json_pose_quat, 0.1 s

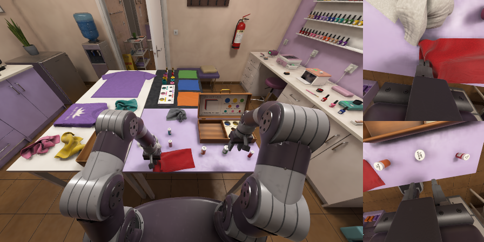R 372 -322 951, 0 0 -100, -6 -100 0, 42. L 385 138 814, 0 0 -100, -6 -100 0, 2. Base. Camera 23 -6 1533, 70 -4 -71, -6 -100 0
{"right": {"position": [0.372, -0.322, 0.951], "rotation": [0.002, 0.999, -0.032, -0.001], "gripper": 0.042}, "left": {"position": [0.385, 0.138, 0.814], "rotation": [0.001, -1.000, 0.031, 0.002], "gripper": 0.002}, "base": [0.000, 0.000, 0.000]}

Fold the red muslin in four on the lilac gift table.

{"left": {"position": [0.376, 0.141, 0.812], "rotation": [0.002, -1.000, 0.031, 0.005], "gripper": 0.000}}
